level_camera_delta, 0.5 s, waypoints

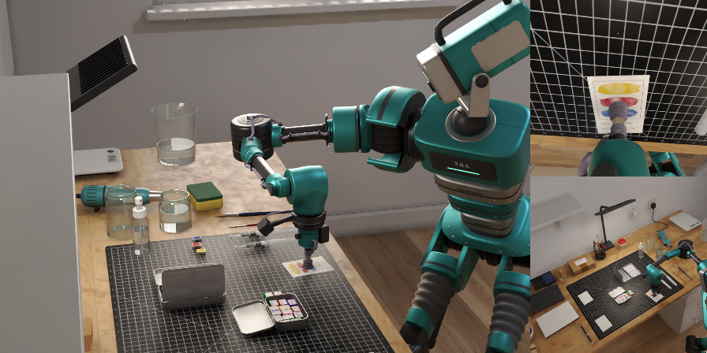R 84 822 1524, 1 100 -1, -53 1 85, 40. Camera 823, 0 38 93, 100 0 0

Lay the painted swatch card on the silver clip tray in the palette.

R500501500500500500460
